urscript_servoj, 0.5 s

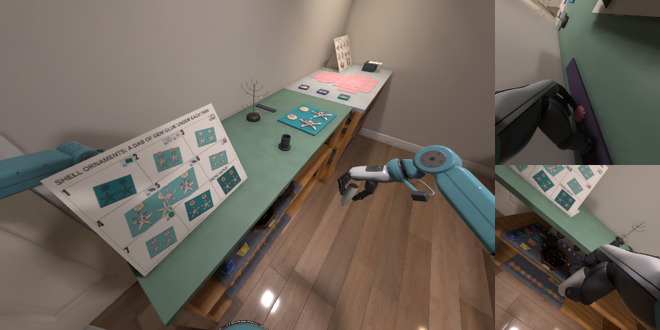R joints 57 43 -34 80 83 -77 -41, 572 -263 39, -6 7 -100, 51 86 3, 21, tips 15 27 124, 21 63 125, 4 63 125. L joints 73 77 -81 82 73 -31 -9, 557 545 5, 10 30 -95, -95 30 0, 24, tips 16 -19 106, 16 -74 107, 6 -43 74. Torso joints 217. Base. Head 10 44. Camera 188 14 494, 71 13 -70, 18 -98 0
servoj([0.9874, 0.7431, -0.5895, 1.3968, 1.4546, -1.3392, -0.7160]) # right
rq_move(200) # right
set_thumb([0.015, 0.027, 0.124]) # right
set_index([0.021, 0.063, 0.125]) # right
set_middle([0.004, 0.063, 0.125]) # right
servoj([1.2713, 1.3427, -1.4068, 1.4321, 1.2715, -0.5336, -0.1600]) # left
rq_move(190) # left
set_thumb([0.016, -0.019, 0.106]) # left
set_index([0.016, -0.074, 0.107]) # left
set_middle([0.006, -0.043, 0.074]) # left
set_torso([0.217])
set_base([0.000, 0.000, 0.0000])
set_head([0.1762, 0.7690])

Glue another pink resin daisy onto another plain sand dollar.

servoj([0.9879, 0.7433, -0.5895, 1.3980, 1.4545, -1.3397, -0.7149]) # right
rq_move(239) # right
set_thumb([0.016, 0.035, 0.123]) # right
set_index([0.021, 0.057, 0.124]) # right
set_middle([0.005, 0.061, 0.124]) # right
servoj([1.2705, 1.3467, -1.4067, 1.4347, 1.2736, -0.5338, -0.1626]) # left
rq_move(210) # left
set_thumb([0.017, -0.023, 0.106]) # left
set_index([0.017, -0.067, 0.108]) # left
